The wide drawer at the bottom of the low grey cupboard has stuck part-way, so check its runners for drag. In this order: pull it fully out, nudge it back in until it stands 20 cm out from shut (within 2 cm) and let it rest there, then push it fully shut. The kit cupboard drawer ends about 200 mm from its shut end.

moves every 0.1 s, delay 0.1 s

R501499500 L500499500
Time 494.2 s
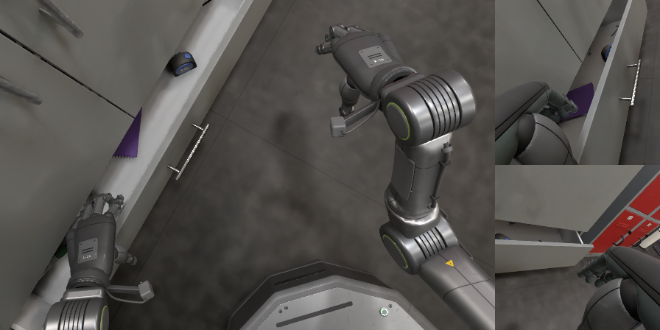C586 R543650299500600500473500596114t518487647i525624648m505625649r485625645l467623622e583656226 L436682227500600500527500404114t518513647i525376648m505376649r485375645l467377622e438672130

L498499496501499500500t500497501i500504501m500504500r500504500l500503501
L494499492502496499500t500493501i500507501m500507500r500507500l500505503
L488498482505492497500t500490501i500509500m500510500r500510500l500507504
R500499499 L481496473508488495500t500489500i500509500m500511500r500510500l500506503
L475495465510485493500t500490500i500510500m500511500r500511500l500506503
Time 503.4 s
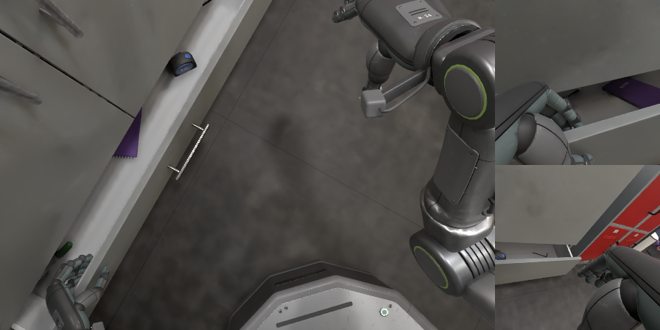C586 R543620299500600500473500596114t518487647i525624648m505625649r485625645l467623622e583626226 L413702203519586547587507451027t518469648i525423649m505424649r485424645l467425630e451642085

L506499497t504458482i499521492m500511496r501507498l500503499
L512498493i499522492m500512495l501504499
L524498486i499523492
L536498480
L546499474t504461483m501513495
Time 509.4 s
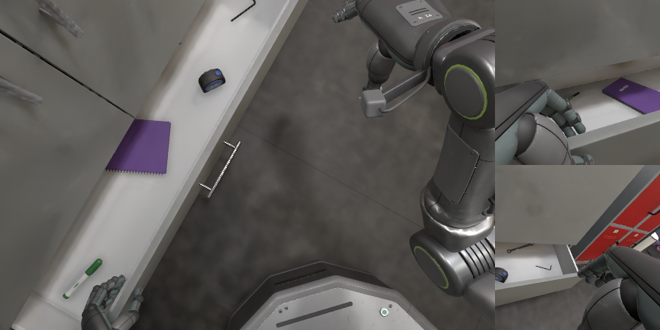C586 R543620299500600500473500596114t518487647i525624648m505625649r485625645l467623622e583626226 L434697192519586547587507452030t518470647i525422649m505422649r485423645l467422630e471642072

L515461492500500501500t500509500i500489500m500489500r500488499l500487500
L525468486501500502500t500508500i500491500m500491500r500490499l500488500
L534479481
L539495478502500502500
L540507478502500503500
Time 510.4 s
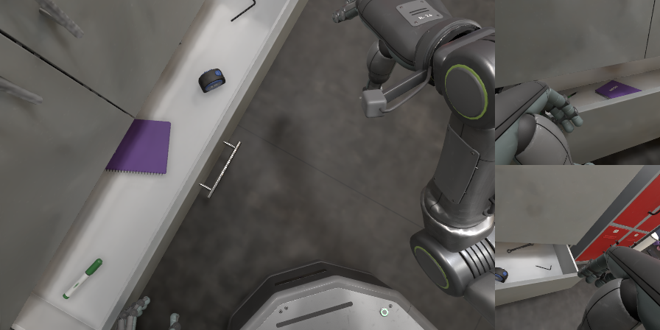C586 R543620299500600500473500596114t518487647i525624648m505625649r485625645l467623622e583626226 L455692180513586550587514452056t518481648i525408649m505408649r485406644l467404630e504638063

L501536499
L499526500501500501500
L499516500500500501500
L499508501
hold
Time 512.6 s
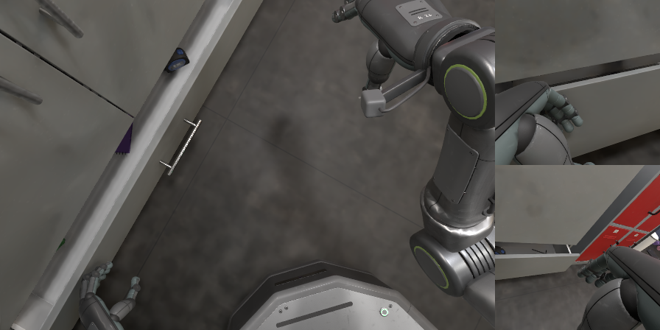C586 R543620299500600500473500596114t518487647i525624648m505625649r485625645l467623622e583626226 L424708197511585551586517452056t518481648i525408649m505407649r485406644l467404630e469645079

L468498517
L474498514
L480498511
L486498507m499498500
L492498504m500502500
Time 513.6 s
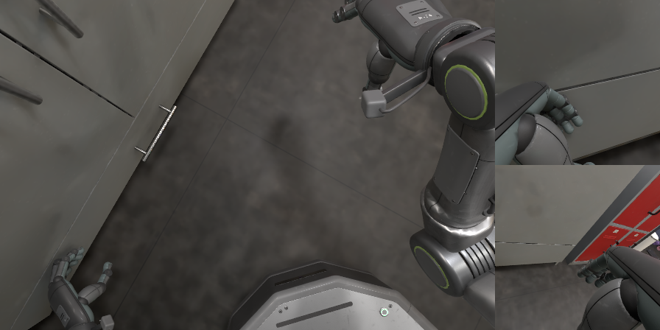C586 R543620299500600500473500596114t518487647i525624648m505625649r485625645l467623622e583626226 L409707205510585551587518453054t518481648i525408649m505410649r485406644l467404630e455644088

hold
Lm500495500
Lm500494501
hold
Lt500501500i500499500m500493500
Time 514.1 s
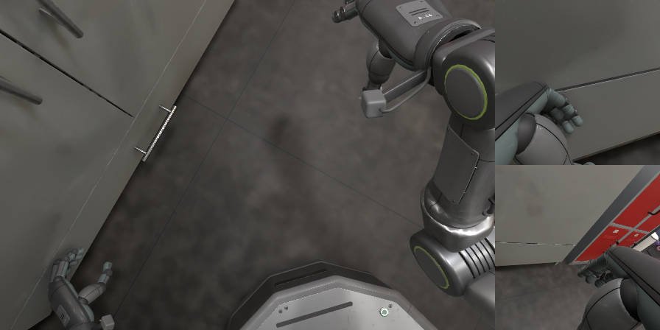C586 R543620299500600500473500596114t518487647i525624648m505625649r485625645l467623622e583626226 L409708205510585551587518453055t518481648i525408649m505409649r485406644l467404630e455644088

L503499499t500504500i500496500m500489500r500496500l500496499
L508499496t500508500i500492500m500485499r500493500l500493500
L518496491t500510500i500490500m500481499r500490500l500492500
L528492485t500511500i500489500m500481498r500489500l500491499
L537488480t500511500i500490500m500490499r500489500l500492498
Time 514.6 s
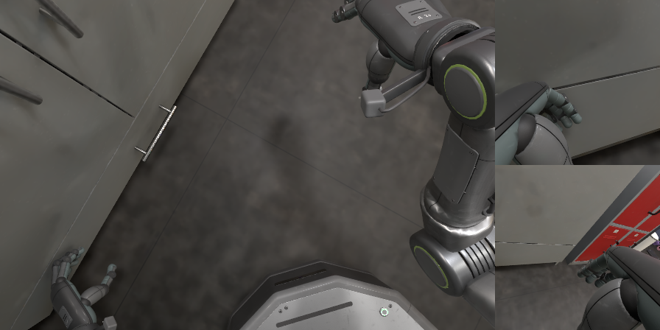C586 R543620299500600500473500596114t518487647i525624648m505625649r485625645l467623622e583626226 L411707204511585551586517453073t518488648i525400649m505394649r485399644l467396630e456644086

L541482477t500511500i500490500m500496500r500489500l500491496
L542476477t500511500i500489500m500497501r501490500l500491496
L540470477t500511500i500490500m500494501r501490500l500491496
L535469480t500511499i500491499m500492500r500490500l500492496
L530470484m500494500l499493496
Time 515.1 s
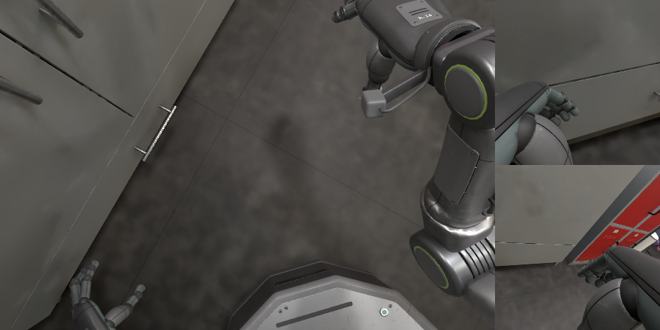C586 R543620299500600500473500596114t518487647i525624648m505625649r485625645l467623622e583626226 L430698194511585551586517453110t518508648i525380649m505380649r485380645l467382625e474643072

L521477489i500496499r500496500
L514483493i500498500
L507491496l499496498
hold
hold
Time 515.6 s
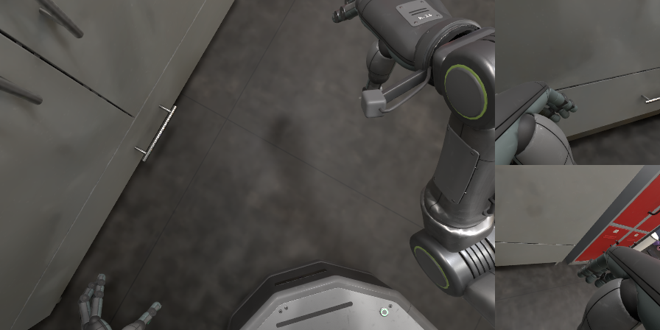C586 R543620299500600500473500596114t518487647i525624648m505625649r485625645l467623622e583626226 L437690190511585551586517453114t518513647i525375648m505376649r485374645l467379623e480641068

hold
hold
hold
hold
hold
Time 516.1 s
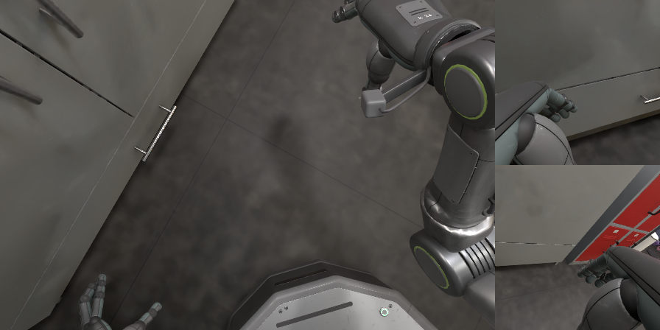C586 R543620299500600500473500596114t518487647i525624648m505625649r485625645l467623622e583626226 L437690190511585551586517452114t518513647i525376648m505376649r485374645l467377622e480641068

hold
hold
hold
hold
hold
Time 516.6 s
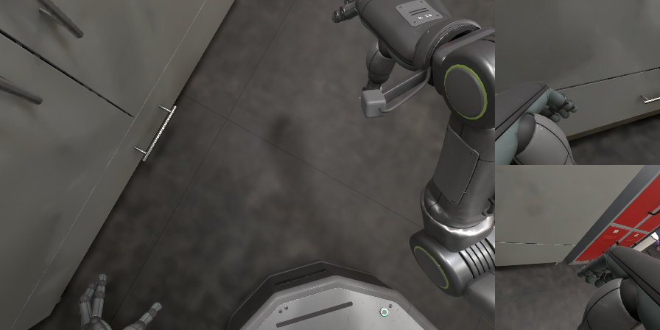C586 R543620299500600500473500596114t518487647i525624648m505625649r485625645l467623622e583626226 L437690190511585551586517452114t518513647i525376648m505376649r485374645l467377622e480641068

done
